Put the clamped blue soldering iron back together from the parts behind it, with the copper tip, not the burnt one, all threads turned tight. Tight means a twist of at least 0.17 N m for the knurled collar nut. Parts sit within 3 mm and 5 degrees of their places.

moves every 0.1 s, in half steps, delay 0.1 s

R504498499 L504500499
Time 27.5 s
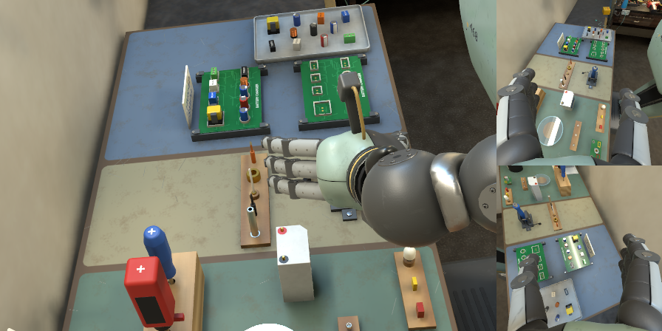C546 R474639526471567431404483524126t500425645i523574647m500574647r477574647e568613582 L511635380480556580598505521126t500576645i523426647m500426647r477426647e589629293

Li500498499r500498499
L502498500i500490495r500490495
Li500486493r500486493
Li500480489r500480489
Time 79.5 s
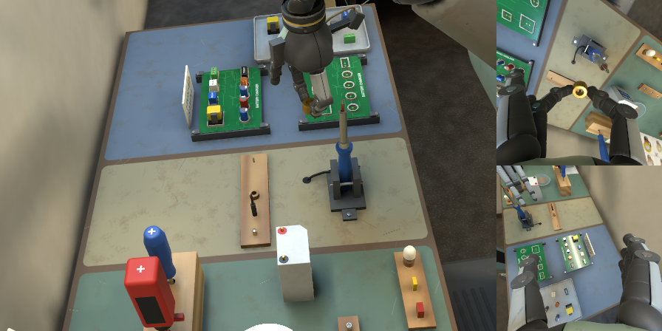C546 R474639527471567431404483524126t500425645i523574647m500574647r477574647e568613582 L506666440499600501539501408019t500520644i523413641m500483646r477421644e530566371

L543474488500510498500
L529488493500508498500
L519494494
L511498496
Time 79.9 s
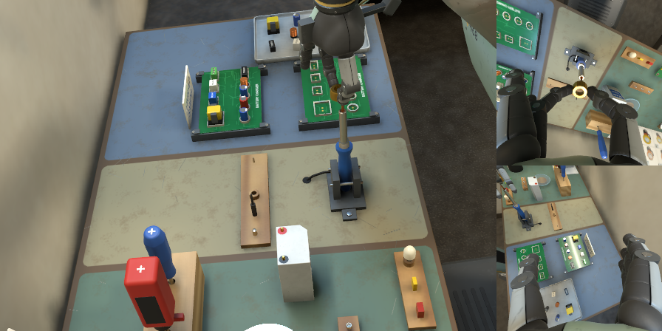C546 R474639526471567431404483524126t500425645i523574647m500574647r477574647e568613582 L516660438499600500530500405019t500520644i523413641m500483646r477421645e535563366

hold
hold
hold
L500512498506502499500t500489496m500518492
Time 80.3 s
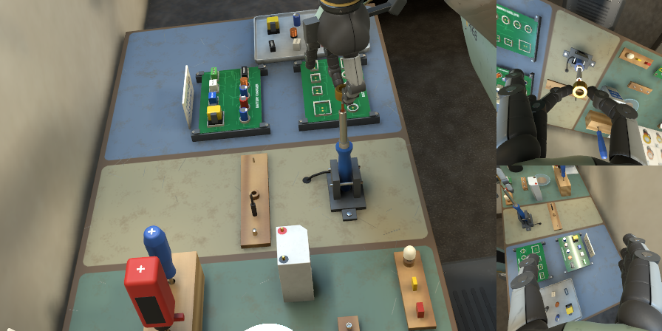C546 R474639527471567431404483524126t500425645i523574647m500574647r477574647e568613582 L517660437499600500530500405019t500520644i523413641m500483646r477421645e535562366

L500524498508502499500t500483494m500525488
L500532498506500497500t500483493m500526487
L500532498t500482493e485512505
L502524500m500526487
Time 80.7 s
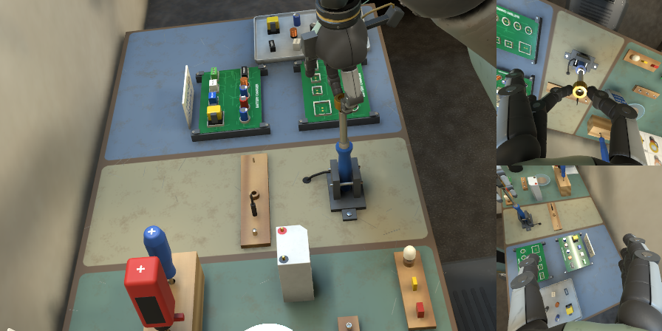C546 R474639526471567431404483524126t500425645i523574647m500574647r477574647e568613582 L516665437501600504529503404018t500520644i523413641m500484646r477421645e532566363

L504516499
L504510499
L502506498
hold
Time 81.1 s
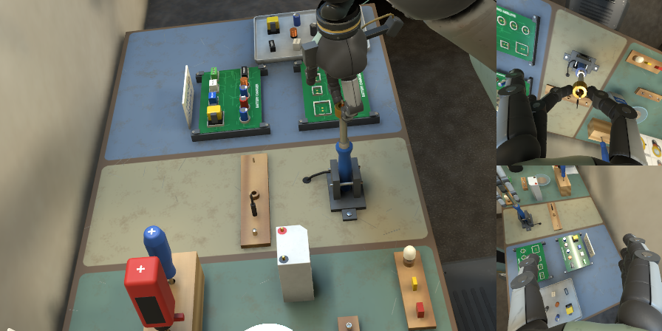C546 R474639527471567431404483524126t500425645i523574647m500574647r477574647e568613582 L516669438501600504529503404018t500520644i523413641m500484646r477421645e530567365

L504500497
hold
hold
hold
L502500498
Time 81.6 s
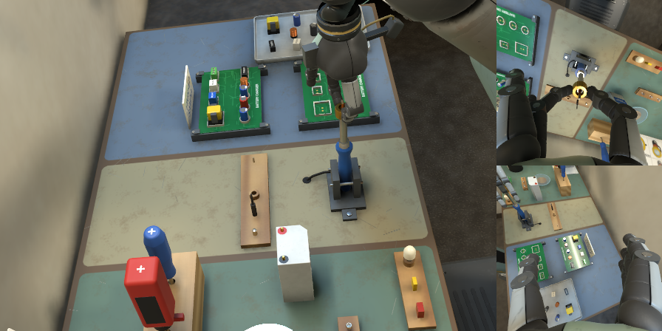C546 R474639527471567431404483524126t500425645i523574647m500574647r477574647e568613582 L516669438501600504529503404018t500520644i523413641m500484646r477421645e530567365

L502502498
L502506498
L502510498
L502510498
